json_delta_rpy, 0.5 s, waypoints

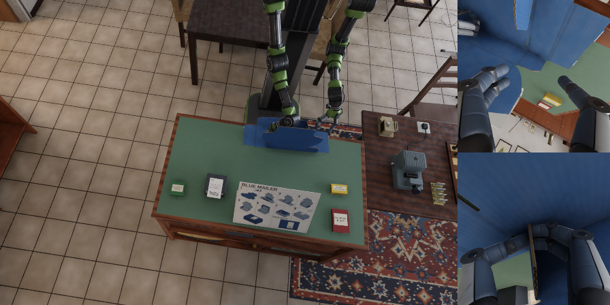R 550 -88 3, 32 -5 -95, 42 90 9, 0, tips 0 -12 123, 12 2 127, -12 1 128. L 495 198 152, 48 -29 -83, -9 92 -37, 76, tips 0 47 145, 12 -46 147, -12 -46 147. Base. Camera 1498 -374 1797, -43 1 -90, -9 99 5

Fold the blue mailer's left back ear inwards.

{"right": {"position": {"x": -2.0, "y": -1.4, "z": -12.5}, "rotation": {"roll": -0.4, "pitch": 0.3, "yaw": 0.2}, "thumb": {"thumb_x": 0.0, "thumb_y": 13.2, "thumb_z": -5.3}, "index": {"index_x": 0.0, "index_y": -11.9, "index_z": -5.1}, "middle": {"middle_x": 0.0, "middle_y": -11.7, "middle_z": -6.6}}, "left": {"position": {"x": 44.5, "y": 1.0, "z": -9.2}, "rotation": {"roll": 10.7, "pitch": -5.5, "yaw": -21.0}, "thumb": {"thumb_x": 0.0, "thumb_y": -0.1, "thumb_z": -0.2}, "index": {"index_x": 0.0, "index_y": 0.4, "index_z": 0.0}, "middle": {"middle_x": 0.0, "middle_y": -0.2, "middle_z": 0.0}}}
